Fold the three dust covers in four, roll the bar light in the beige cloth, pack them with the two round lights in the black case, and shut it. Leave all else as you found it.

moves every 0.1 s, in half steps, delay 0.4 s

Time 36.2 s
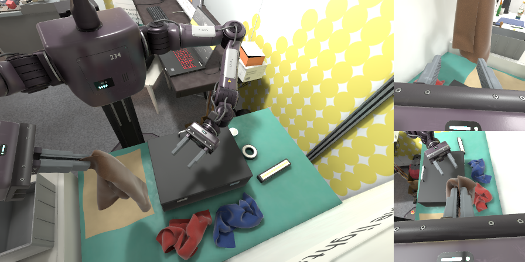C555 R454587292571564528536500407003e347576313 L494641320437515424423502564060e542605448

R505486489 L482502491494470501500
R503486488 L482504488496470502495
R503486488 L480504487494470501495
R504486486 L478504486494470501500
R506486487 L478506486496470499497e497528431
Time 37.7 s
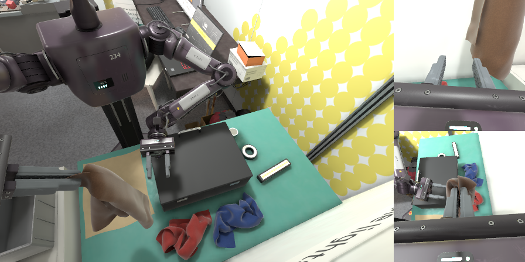C555 R458576279571564528536500407003e361561317 L478646308515501401401500485045e533631411

R501498503
hold
hold
hold
hold
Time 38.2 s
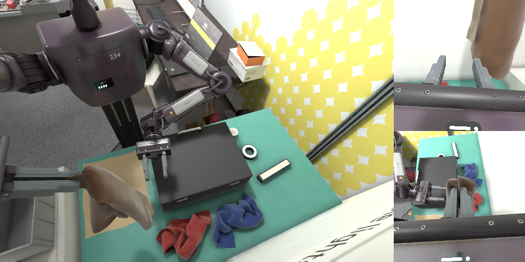C555 R458576279571564527536500407003e362561317 L477646307520500402402500480045e530634407

hold
hold
hold
hold
R501500506
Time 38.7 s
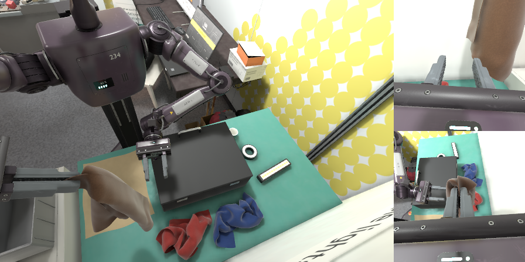C555 R458576278571564527536500407003e362561317 L477646307520500402402500480045e530634407

L501498506
hold
hold
L499500502
hold
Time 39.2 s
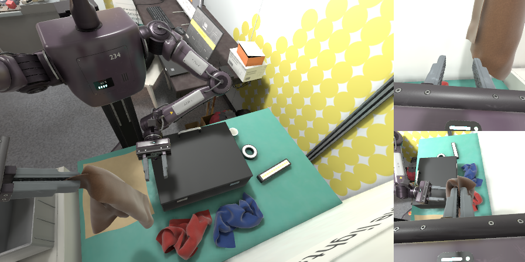C555 R459576279571564527536500407003e362561317 L477646307520500402402500480045e530634408

hold
hold
L503500495500498500500
L507504486499496502495
L509506475499494502500e494498484
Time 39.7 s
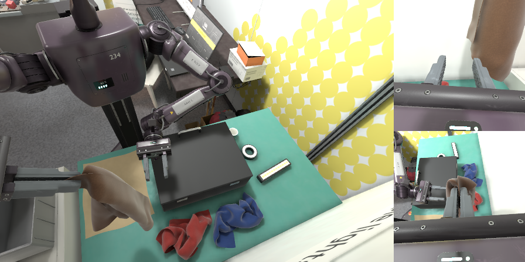C555 R459576279571564527536500407003e362561317 L477646307520500402402500480045e530634408

L512508467500494500492e490496479
L511506464500492500500
L509506468500492500500
L508502469
L505498470500498500500
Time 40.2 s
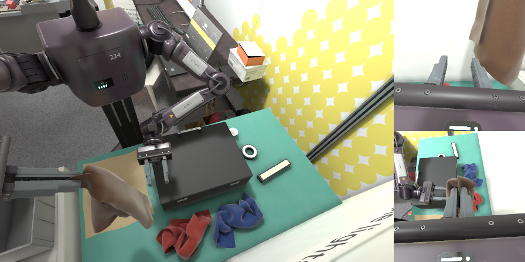C555 R459576279571564527536500407003e362561317 L479648303523500403403500477037e529634405

L502498471
L498498475
L492498483e491498485
L487498491e489498483
L483496494e487504484
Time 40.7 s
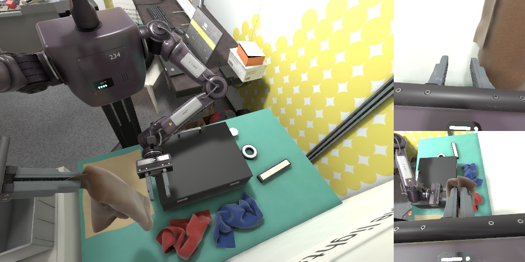C555 R459576279571564527536500407003e362561317 L481649292528500404404500472037e526635401

L482496495e488502485
L485496497
L488496500
hold
hold
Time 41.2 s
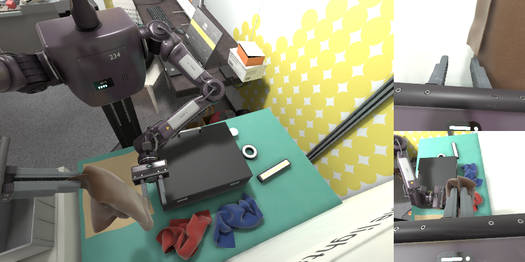C555 R459576279571564527536500407003e362561317 L478649288528500404404500472037e523635396

hold
hold
hold
hold
L498498503500494500500
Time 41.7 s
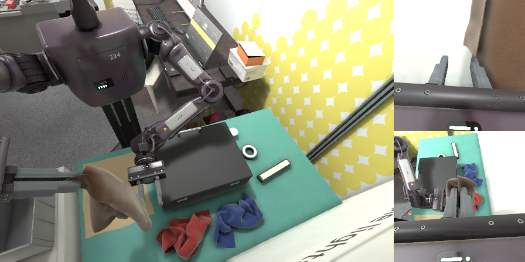C555 R459576279571564527536500407003e362561317 L476648287528500404404500472037e521635394

L498496503500486500500
L497494505498480499500
L498490506498478499500e450518463
L497486505500484500500e463522480
L497480505e482516495
L499474504e493514503
